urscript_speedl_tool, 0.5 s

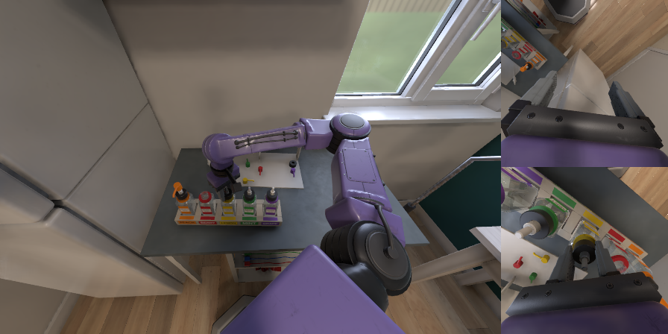R -85 498 349, 0 100 0, -73 0 -69, 38. L -399 119 26, 0 100 0, -79 0 -61, 94. Base. Head -38 46. Camera 653, 0 72 69, 100 0 0

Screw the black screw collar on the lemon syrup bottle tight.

speedl(in_tool([0.001, 0.001, 0.001, 0.00, 0.00, 2.01]), a=5) # right
rq_move(165) # right
speedl(in_tool([0.000, 0.000, 0.000, 0.00, 0.00, 0.00]), a=5) # left
rq_move(0) # left
set_base([0.000, 0.000, 0.000])
set_head([0.00, 0.00])
